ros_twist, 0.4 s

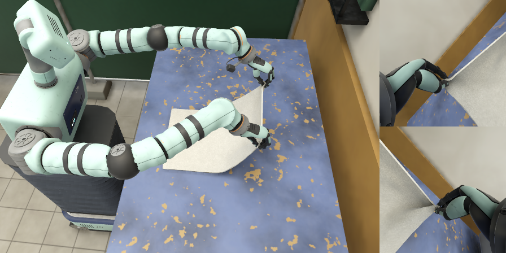R 763 -121 213, 17 -4 -99, 98 -9 17, 0, tips 15 35 103, 18 50 106, 5 45 104. L 792 122 232, 17 -8 -98, -97 16 -18, 0, tips 13 -39 102, 18 -47 105, 2 -43 103. Base. Camera 612 -588 979, -8 56 -82, 100 8 -4

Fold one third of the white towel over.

right_twist: {linear: {x: 0.012, y: 0.007, z: -0.045}, angular: {x: 0.02, y: 0.07, z: -0.02}}
right_gripper: {position: 0.000}
right_thumb: {thumb_x: 0.000, thumb_y: 0.000, thumb_z: 0.000}
right_index: {index_x: 0.000, index_y: 0.000, index_z: 0.000}
right_middle: {middle_x: 0.000, middle_y: 0.000, middle_z: 0.000}
left_twist: {linear: {x: 0.002, y: 0.006, z: -0.041}, angular: {x: 0.03, y: 0.06, z: 0.04}}
left_gripper: {position: 0.000}
left_thumb: {thumb_x: 0.000, thumb_y: 0.000, thumb_z: 0.000}
left_index: {index_x: 0.000, index_y: 0.000, index_z: 0.000}
left_middle: {middle_x: 0.000, middle_y: 0.000, middle_z: 0.000}
cmd_vel: {linear: {x: 0.000, y: 0.000}, angular: {z: 0.000}}
